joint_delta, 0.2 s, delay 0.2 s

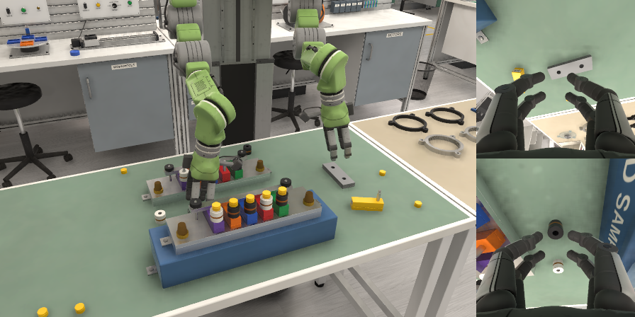R joints -3 2 54 36 25 -112 40, 549 -222 43, 0 -21 -98, 100 0 0, 38, tips 18 -27 147, 18 27 147, -18 27 147, -18 -27 147. L joints -11 -23 74 53 34 -129 43, 479 178 114, 5 21 -98, -98 20 0, 34, tips 18 25 147, 18 -25 147, -18 -24 147, -18 25 147. Torso joints 770. Base. Camera 1384 -276 680, -84 16 -52, 19 98 0

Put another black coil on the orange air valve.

R500509475496484531488501t500500500i500500500m500500500r500501500 L500500500500500500500501t500500499i500500500m500500500r500500500 B500500500
